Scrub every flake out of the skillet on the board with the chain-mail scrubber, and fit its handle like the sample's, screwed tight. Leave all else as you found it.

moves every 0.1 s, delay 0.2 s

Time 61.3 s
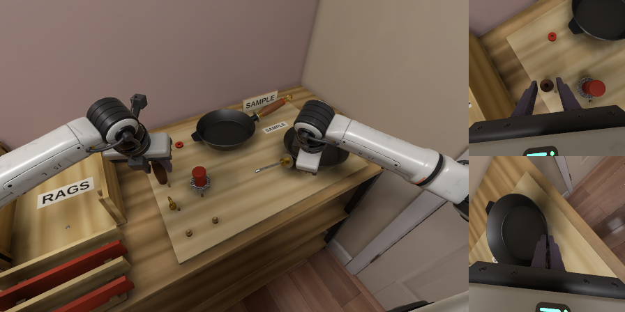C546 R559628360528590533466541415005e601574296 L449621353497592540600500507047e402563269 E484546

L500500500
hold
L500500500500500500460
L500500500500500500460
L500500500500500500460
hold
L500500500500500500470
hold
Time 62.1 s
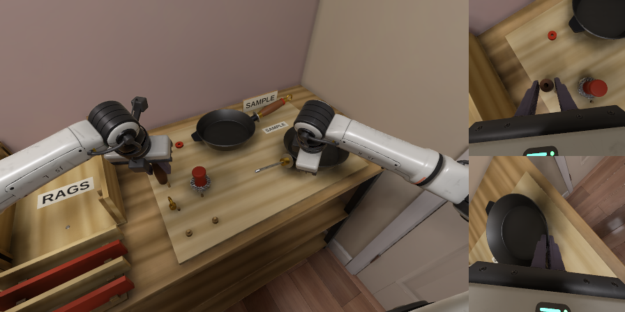C546 R559628360528590533466541415005e601574296 L449622353498592540600500507030e402563269 E484546

hold
L501500501
hold
hold
L500500500
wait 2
L500489500
L500477500
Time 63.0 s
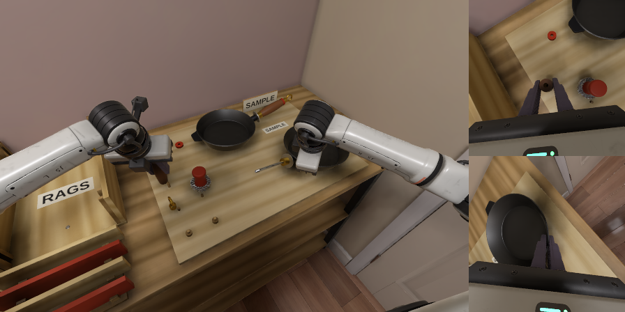C546 R559628360528590532466541415005e601574296 L449622353498592540600499507029e402563269 E484546

L504472499499496496500
L507474498498492491500
L510477496497490488500
L511479496497488487500
L512482496497487486500
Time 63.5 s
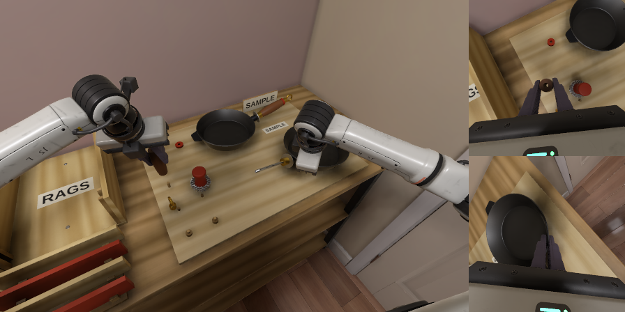C546 R559628360528590532466541415005e601574296 L452608352504592538598488517029e401559270 E484546

L514485495497488486500
L516489494497488486500
L518492494497487486500
L521495494497487486500
L523497493498488487500
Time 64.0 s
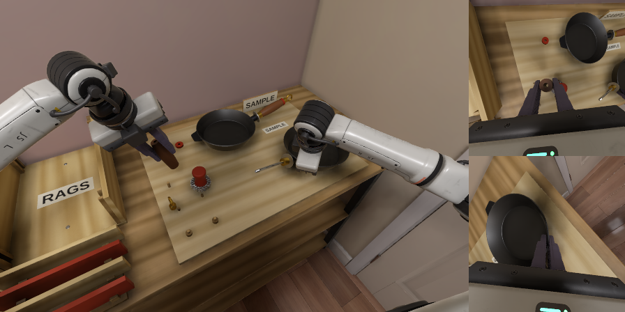C546 R559628360528590532466541415005e601574296 L460601349520591535584465541029e401560269 E484546

L523499493497488486500
L523499493497488486500
L523499492497488486500
L523499493498488486500
L523499493497488486500
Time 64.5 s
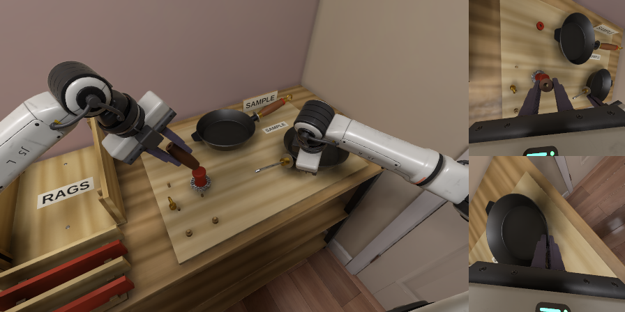C546 R559628360528590532466541415005e601574296 L473599344535586537560449561029e402567267 E484546

L523499493497488486500
L523498493497488486500
L523499493497488486500
L522500494497488486500
L520501494497488486500
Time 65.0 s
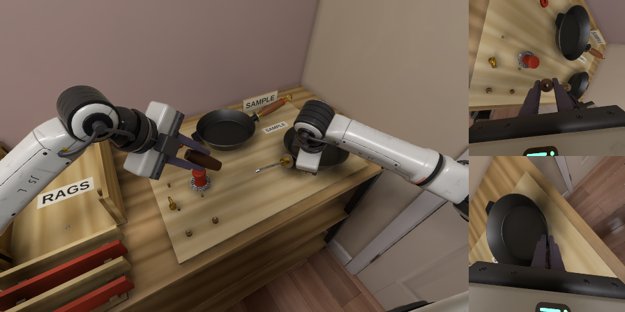C546 R559628360528590532466541415005e601574296 L485599340548577542529441575029e404576263 E484546

L519503494498488486500
L518506495498488487500
L515509497497488487500
L513512497497487486500
L511515497497487486500
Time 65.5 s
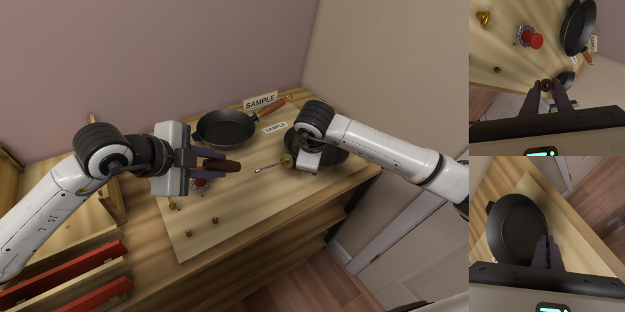C546 R559628360528590532466541415005e601574296 L495601338556566551495442581029e408587256 E484546

L509517499497488486500
L510519500498488486500
L511519502498489488500
L513515505498493492500
L513510507499496496500
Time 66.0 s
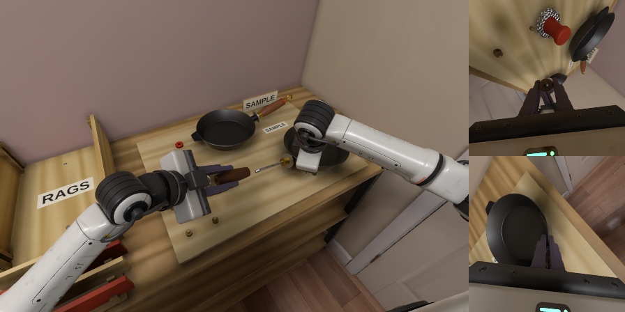C546 R559628360528590532466541415005e601574296 L501610337558554561462452579029e415601243 E484546

L509505505
hold
hold
hold
L501501502
L502502504500500501500e500497505
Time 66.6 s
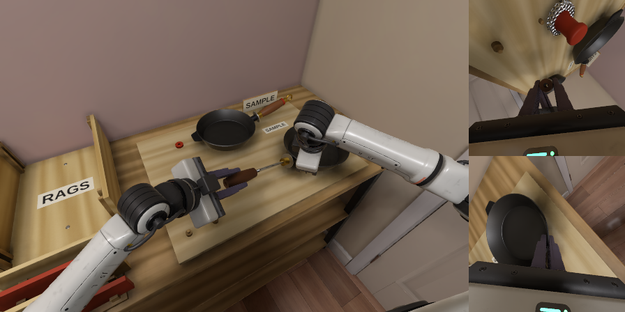C546 R559628360528590532466541415005e601574296 L505613339558552563457454578029e420603243 E484546

L504502504
L505502504
L505502504
L505503504
L505502503
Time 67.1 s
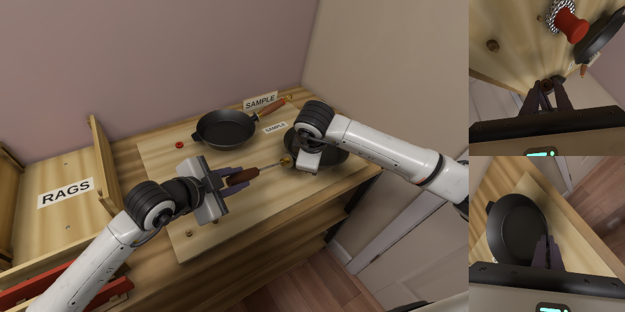C546 R559628360528590532466541415005e601574296 L507614341558553563458454578029e422602245 E484546

L504502503
L504501503498500502500
L504500503497500504500
hold
hold
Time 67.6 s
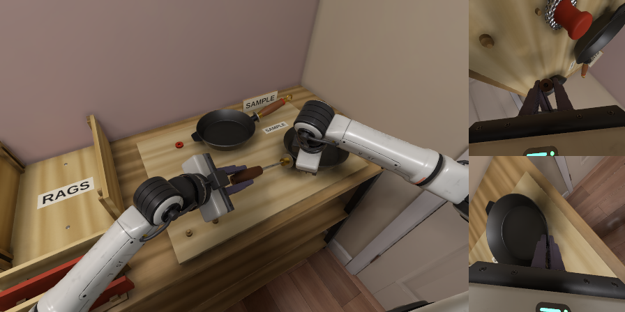C546 R559628360528590532466541415005e601574296 L510615343556556561459454579029e425601248 E484546

hold
L508502506499500501500
L517504512499500502500
L523507516
L525508517e522494515
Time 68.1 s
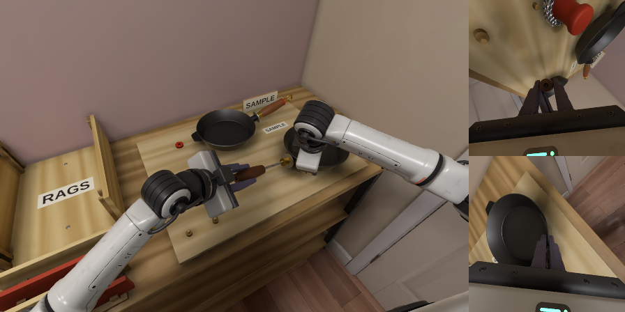C546 R559628360528590532466541415005e601574296 L513616345555558561460454580029e429600251 E484546

L525508517
L523507516
L517506512
L512504508500500500517
L506502504
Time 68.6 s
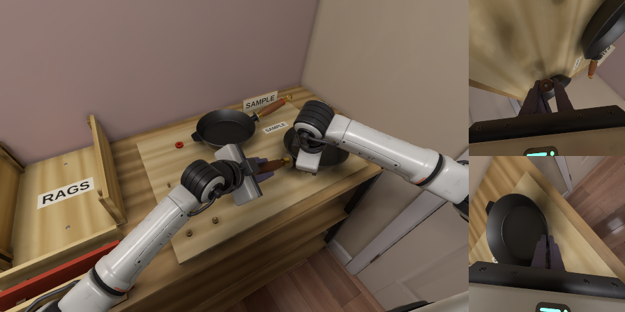C546 R558628360528590533466541415005e601574296 L526620354555558561460454579029e440597258 E484546

hold
L500500500
hold
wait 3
L500490494
L499479489500500501495
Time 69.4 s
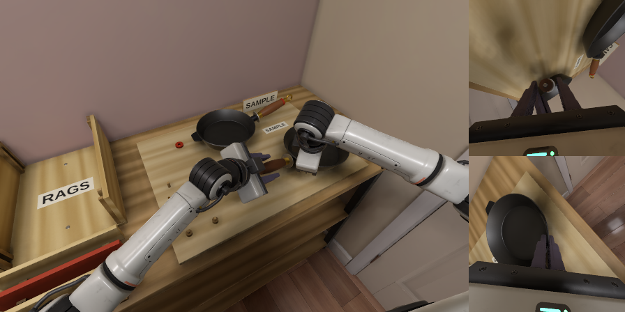C546 R559628360528590532466541415005e601574296 L527620355555557561460454579046e442597258 E484546

L495470491501503504500
L491467495502507508500e486483518
L487468501503510512500
L485473506504512514500
L483478510504512514500
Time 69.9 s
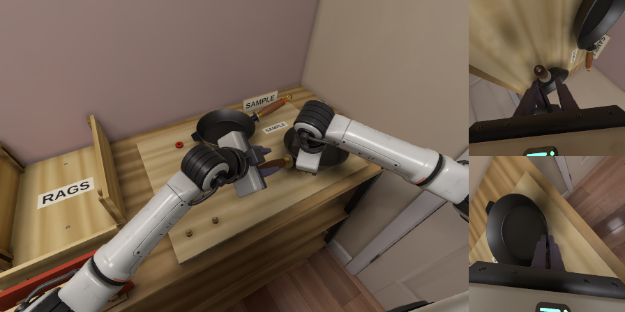C546 R559628360528590532466541415005e601574296 L524607351554561559470449581041e437591264 E484546

L480483512504512514500
L478488513504512514500
L475493514504512514500
L473497515504512513500
L471500516504511513500
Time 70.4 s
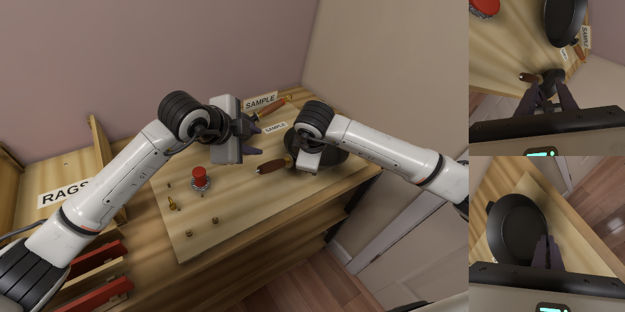C546 R559628360528590533466541415005e601574296 L514597357549570552504439579041e430577274 E484546

L471501517504511514500
L470501518504512514500
L470501517504512514500
L470502517504512514500
L471501517504512514500
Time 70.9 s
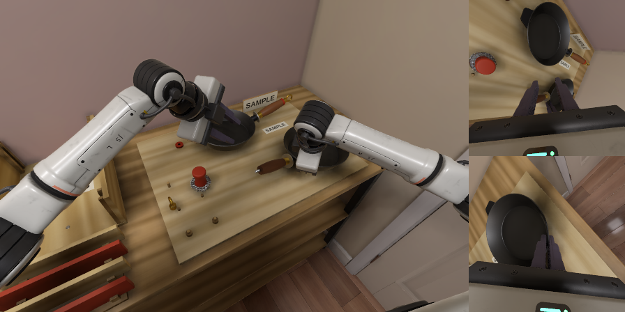C546 R559628360528590533466541415005e601574296 L497596366541578547537438569041e425566278 E484546

L470501517505512514500
L470501518505511515500
L470501518504511514500
L472503517504512514500
L473506516505512514500
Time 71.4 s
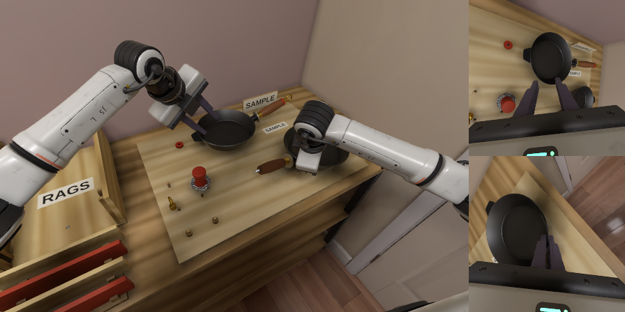C546 R559628360528590533466541415005e601574296 L481597376529584546567448553041e425557282 E484546

L476508514505512514500
L477511514505512514500
L479515513504512514500
L480518512504511514500
L483521510505511514500
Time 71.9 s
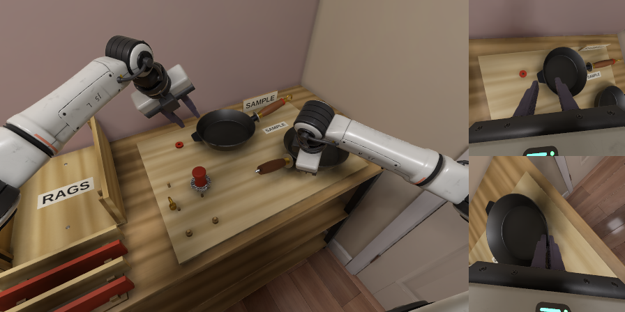C546 R559628360528590533466541415005e601574296 L467601384518586548588465531041e427553283 E484546

L485524509505512514500
L486528509504512514500
L487529508504511514500
L490525506504510512500
L493520505503508510500
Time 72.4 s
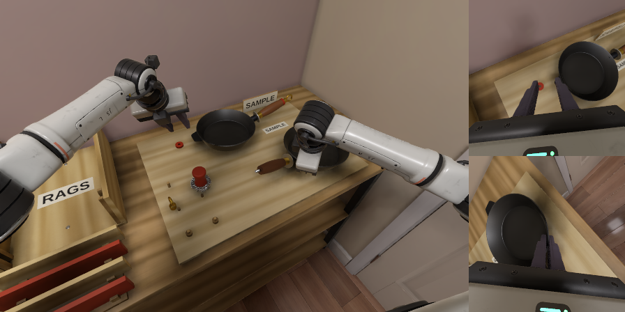C546 R559628360528590533466541415005e601574296 L458615389506585552599489507041e430556283 E484546

L496512503502504505500
hold
L499500500500500500500
hold
hold
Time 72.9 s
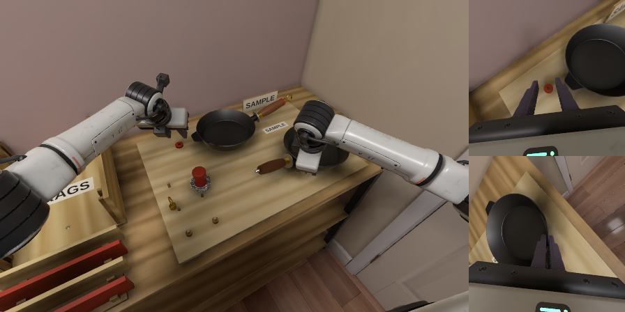C546 R559628360528590533466541415005e601574296 L455622391501584555600500497041e431558283 E484546

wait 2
L500511500
L500521500
L500522500
L501515500
L500508500
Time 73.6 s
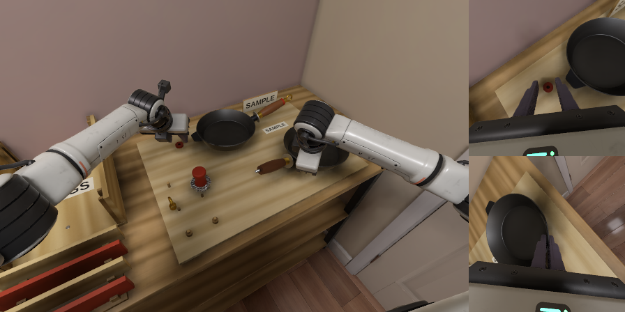C546 R559628360528590533466541415005e601574296 L455628391501584555600500497041e434560282 E484546

L500503500
hold
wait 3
L500500500500500500460
hold
hold
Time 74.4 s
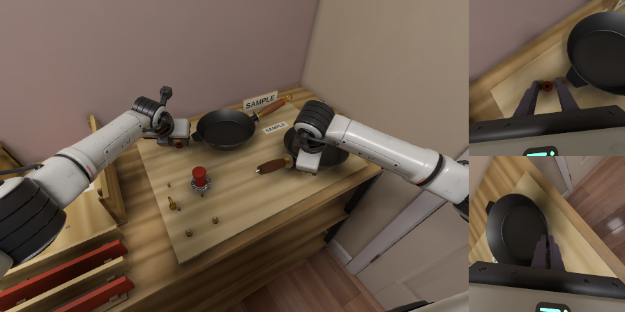C546 R559628360528590533466541415005e601574296 L455630391501583555600500497041e435561282 E484546

hold
hold
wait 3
L500490500500499500500
L501479499500498499500
L506476495498495494500
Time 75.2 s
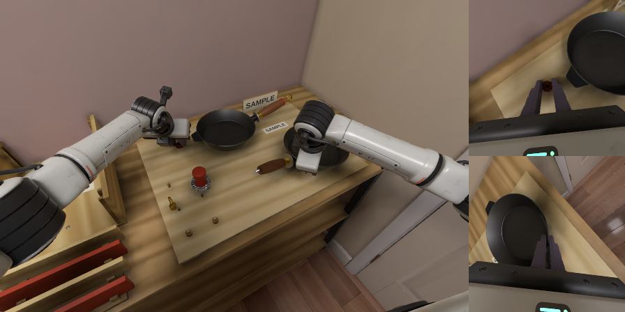C546 R559628360528590532466541415005e601574296 L455630391501584555600500498024e434561282 E484546

L510480491497490489500
L512483490496488487500
L513485489496488487500
L513487488496488487500
L514491487496488487500
